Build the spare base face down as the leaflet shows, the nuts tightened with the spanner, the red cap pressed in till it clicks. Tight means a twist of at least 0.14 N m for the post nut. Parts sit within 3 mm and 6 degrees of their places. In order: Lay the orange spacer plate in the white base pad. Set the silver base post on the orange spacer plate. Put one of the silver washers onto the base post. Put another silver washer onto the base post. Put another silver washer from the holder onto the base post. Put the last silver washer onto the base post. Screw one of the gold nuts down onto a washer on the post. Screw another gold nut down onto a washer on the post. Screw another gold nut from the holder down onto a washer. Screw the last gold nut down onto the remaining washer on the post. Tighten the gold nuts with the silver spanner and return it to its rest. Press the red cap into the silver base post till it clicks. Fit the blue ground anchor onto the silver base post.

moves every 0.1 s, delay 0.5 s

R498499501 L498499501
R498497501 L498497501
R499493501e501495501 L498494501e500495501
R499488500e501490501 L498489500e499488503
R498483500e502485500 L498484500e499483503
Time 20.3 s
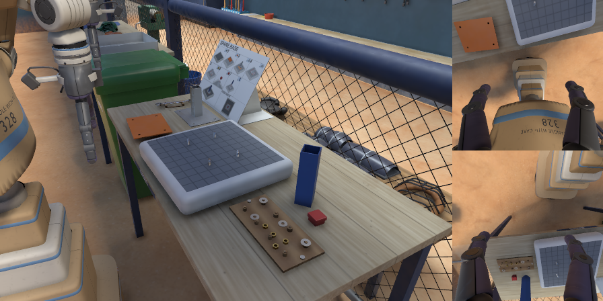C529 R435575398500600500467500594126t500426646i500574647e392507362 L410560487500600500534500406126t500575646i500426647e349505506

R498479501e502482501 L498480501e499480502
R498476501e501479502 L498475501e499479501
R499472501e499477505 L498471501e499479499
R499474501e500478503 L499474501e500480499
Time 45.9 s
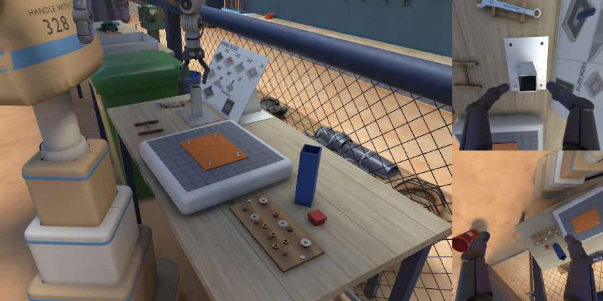C529 R461517373500600500503500600126t500426646i500574647e410450354 L466613593500600500587500550064t500541646i500460647e419513598

L499518499
L499510499
hold
hold
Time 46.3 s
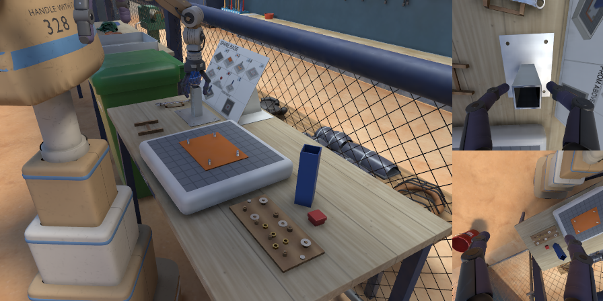C529 R462517373500600500503500600126t500426646i500574647e410450354 L466625592499600500587501550064t500541646i500460647e425519595

L499498499t500494500i500506500
Lt500488500i500512500
Lt500488500i500512500
Lt500488500i500512500
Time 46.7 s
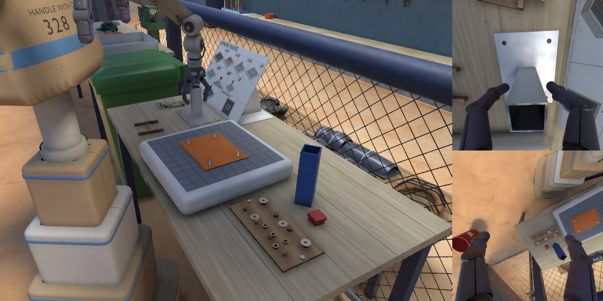C529 R462517373500600500503500600126t500426646i500574647e410450354 L466631592499600500587501550064t500541646i500460647e427522593

Lt500487500i500512500
Lt500496499i500505499
Lt500488496i500517494
Lt500478490i500533485
Lt500471486i500540479
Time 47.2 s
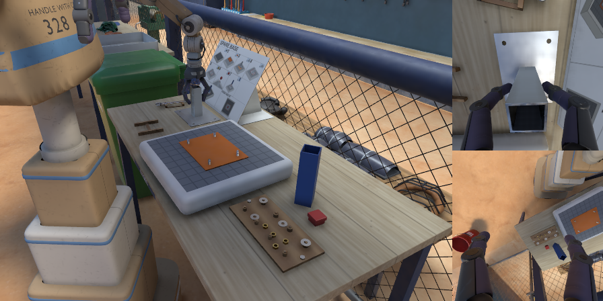C529 R462517373500600500503500600126t500426646i500574647e410450354 L466631592500600500587501550043t500530646i500470647e426522593

Lt500472487
Lt500471487i500541479
hold
hold
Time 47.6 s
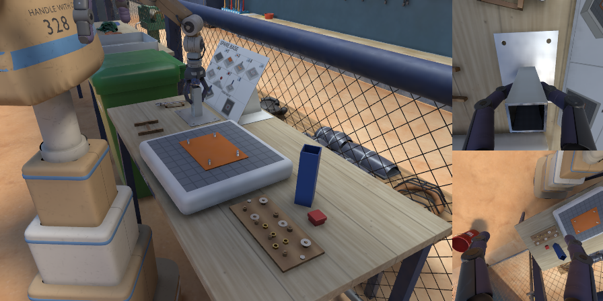C529 R462517373500600500503500600126t500426646i500574647e410450354 L466631592500600500587501550033t500525646i500475646e426522594

L498486499
L499474498
L502467493e496482505
L503462485
L505465471
L507471459500499500500
L508476453
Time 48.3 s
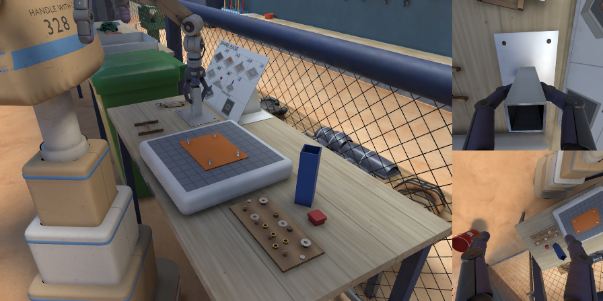C529 R462517373500600500503500600126t500426646i500574647e409450354 L466628592499600500587501550031t500523646i500476646e425520595

L509477453
L509477453
L508478454
L507479453
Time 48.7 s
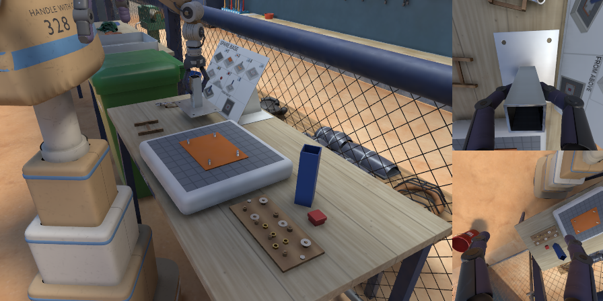C529 R461517373500600500503500600126t500426646i500574647e409450354 L467617586500600500587500550031t500523646i500476646e424515596

L508479452e528490477
Re503500502 L509480451e530489471
L509483452500499500500e528487469
L508487450e529490466
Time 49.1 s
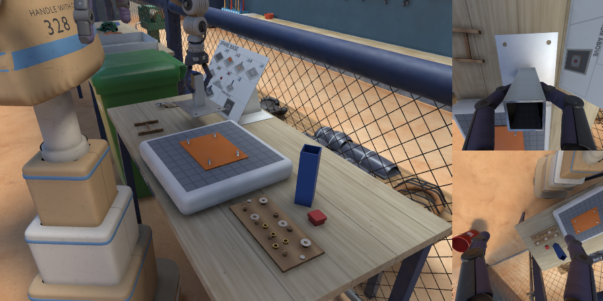C529 R462517373500600500503500600126t500426646i500574647e409450354 L472609566500600500586500550031t500523646i500476646e432513591

L508490452e526491462
L508493452e524491459
L508495452e521495457
L509496450e519499456
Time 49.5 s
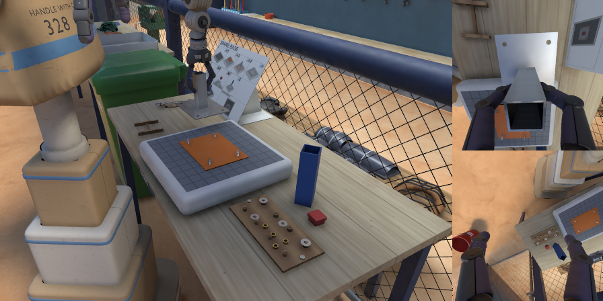C529 R462517373500600500503500600126t500426646i500574647e409450354 L476601543500600500586500551031t500523646i500476646e447509578

L509496451e515501454
L508497450
L507498453
L507500458500499499500
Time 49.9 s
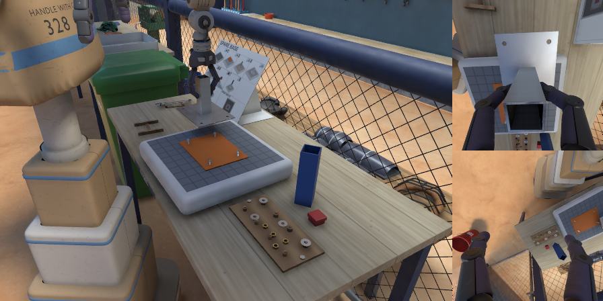C529 R462517373500600500503500600126t500426646i500574647e409450354 L481600522500600500586500551031t500523646i500476646e458506560

L506503465
L503508478
L501511491
L500507500
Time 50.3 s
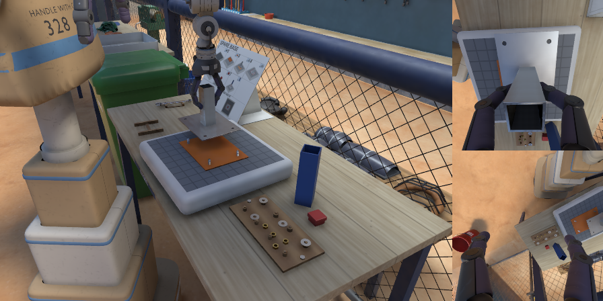C529 R462517372500600500503500600126t500426646i500574647e409450354 L485600500499600500586500551031t500523646i500476646e463508540

hold
hold
hold
hold
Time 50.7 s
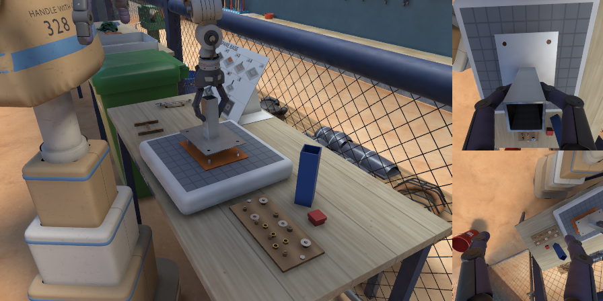C529 R462518372500600500503500600126t500426646i500574647e409450354 L488604487500600501585500552031t500523646i500476646e464511529

hold
hold
hold
hold
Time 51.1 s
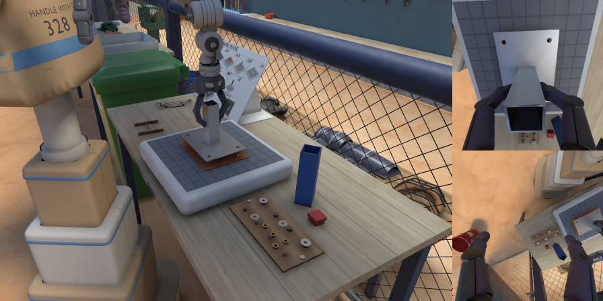C529 R462517372500600500503500600126t500426646i500574647e409450354 L488607487500600501585500552031t500523646i500476646e464513528

hold
hold
L499497502499500500500
L500499504498501501500
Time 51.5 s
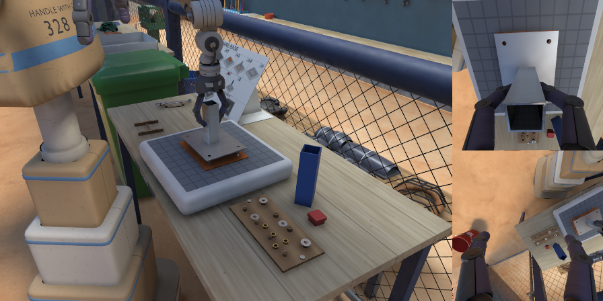C529 R462518372500600500503500600126t500426646i500574647e409450354 L488607487500600501585500552031t500523646i500476646e464513528

L499499503498501501500
hold
hold
L499494501
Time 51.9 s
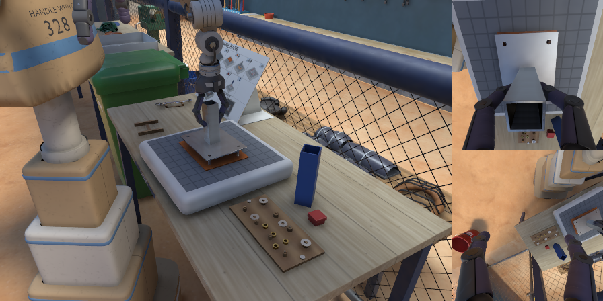C529 R462518372500600500503500600126t500426646i500574647e409450354 L488607487500600500585500552031t500523646i500476646e464513528

hold
L499495501
L499497501
L499499501
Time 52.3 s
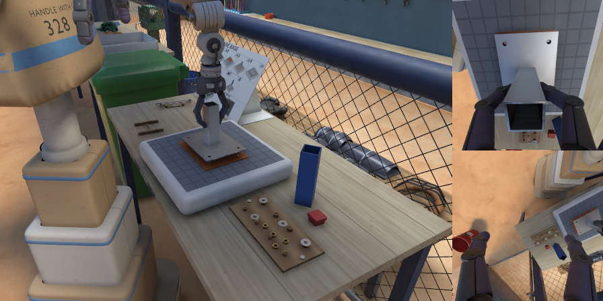C529 R462518372500600500503500600126t500426646i500574647e409450354 L488608488499600498586502551031t500523646i500476646e464514530

L498500501
L498500501
L499500501t500472488i500542478
L499501501
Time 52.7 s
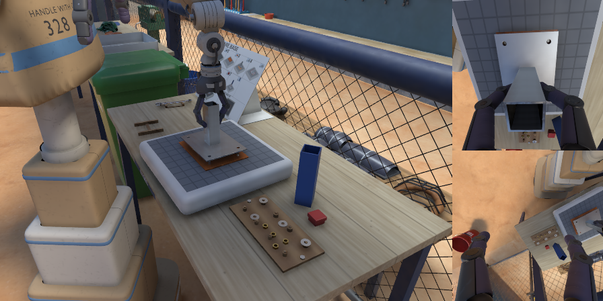C529 R462518372500600500503500600126t500426646i500574647e409450354 L488608488499600498586502551031t500523646i500476646e464514530

L498501501
L498500501
L499500501500499500500
L499501501
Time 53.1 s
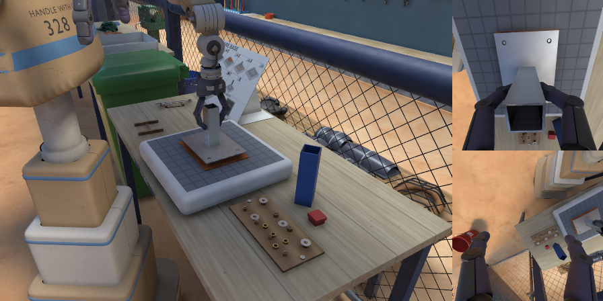C529 R462518372500600500503500600126t500426646i500574647e409450354 L488610488499600498586502551031t500523646i500476646e464515529

L499500501
hold
hold
Lt500473488i500540479
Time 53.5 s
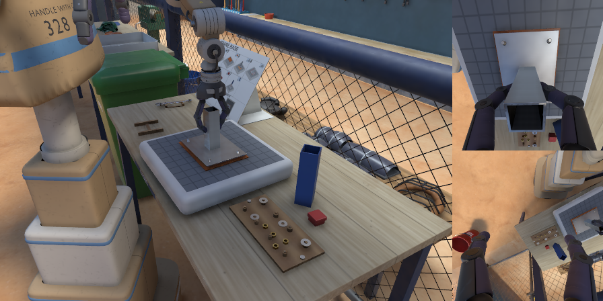C529 R462518372500600500503500600126t500426646i500574647e409450354 L488612488499600498586502551031t500524646i500476646e464517529

L498503501t500487496i500521493
Lt500501500i500500501
Lt500503500i500498500
Lt500504500i500496500
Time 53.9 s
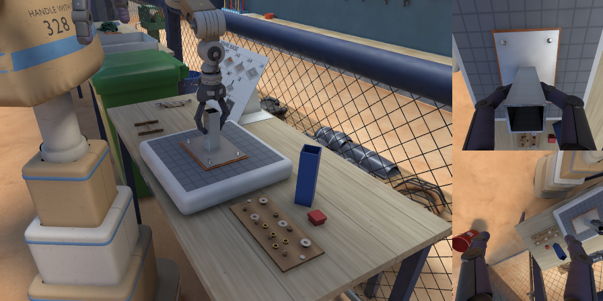C529 R461518372500600500503500600126t500426646i500574647e409450354 L489613487499600498585502552031t500524646i500476646e464518529

Lt500507500i500493499
hold
Li500496500
L499496502t500505500i500494500
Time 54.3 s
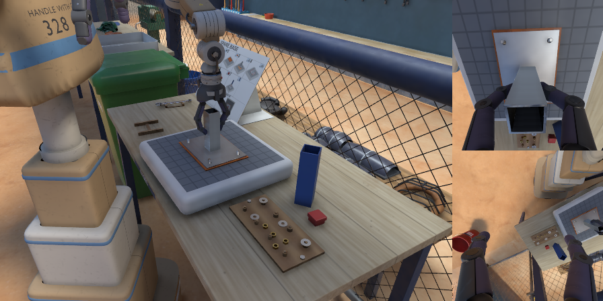C529 R461517372500600500503500600126t500426646i500574647e409450354 L488614487499600498585501552034t500525646i500475647e463518528

L499485502t500505500
L499473501
L499463501
L498459503e501469505
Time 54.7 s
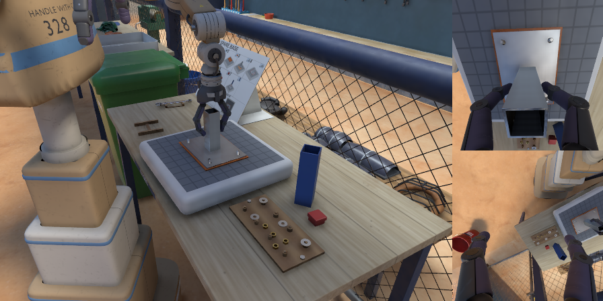C529 R462518372500600500503500600126t500426646i500574647e409450354 L488615487499600498585502552048t500532646i500468646e463518528

L493460512e499464513
L487462522e497465525
L479470534e493471536
L474474543e489476545
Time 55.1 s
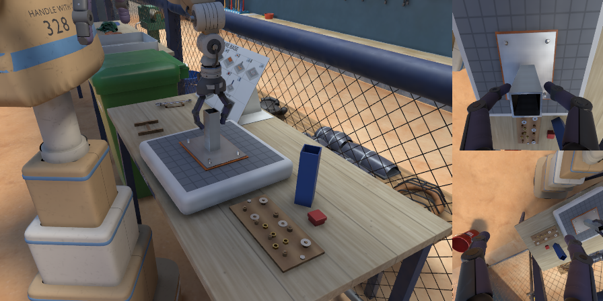C529 R462518372500600500503500600126t500426646i500574647e409450354 L489607488499600498585502552057t500537646i500464646e464515530

L471477547e485482547
L472476548501500500500e480476545
L472477546e476477542
L471477545e473484542
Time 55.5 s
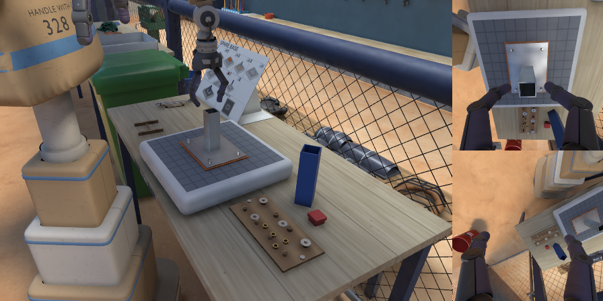C529 R462517372500600500503500600126t500426646i500574647e409450354 L485590494500600498585501552057t500537646i500464646e463500537

L472477546e469488542
L474479543e466484537
L479483534501500501500e471488527
L485488524e480495518
